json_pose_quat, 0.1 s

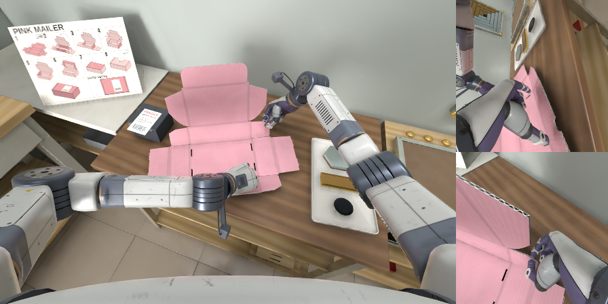R 657 -136 64, -44 44 -78, 89 12 -44, 0, tips 18 37 107, 20 50 108, 7 45 63, -10 43 56, -22 42 51. L 439 -35 48, 51 13 -85, -25 97 0, 70, tips 16 12 123, 16 -103 124, 6 -44 74, -10 -40 66, -21 -39 60. Base. Head 0 55. Camera 122 0 657, 58 0 -81, 0 -100 0
{"right": {"position": [0.657, -0.136, 0.064], "rotation": [0.331, -0.665, -0.669, -0.002], "gripper": 0.000, "thumb": [0.018, 0.037, 0.107], "index": [0.020, 0.050, 0.108], "middle": [0.007, 0.045, 0.063], "ring": [-0.010, 0.043, 0.056], "little": [-0.022, 0.042, 0.051]}, "left": {"position": [0.439, -0.035, 0.048], "rotation": [0.271, -0.120, 0.954, 0.036], "gripper": 0.070, "thumb": [0.016, 0.012, 0.123], "index": [0.016, -0.103, 0.124], "middle": [0.006, -0.044, 0.074], "ring": [-0.010, -0.040, 0.066], "little": [-0.021, -0.039, 0.060]}, "base": [0.000, 0.000, 0.000], "head": [-0.001, 0.951]}

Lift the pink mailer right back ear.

{"right": {"position": [0.663, -0.136, 0.046], "rotation": [0.357, -0.667, -0.653, 0.036], "thumb": [0.019, 0.051, 0.098], "index": [0.022, 0.036, 0.097], "little": [-0.021, 0.041, 0.051]}, "left": {"position": [0.438, -0.027, 0.057], "gripper": 0.071, "index": [0.016, -0.105, 0.123], "middle": [0.006, -0.043, 0.075]}}
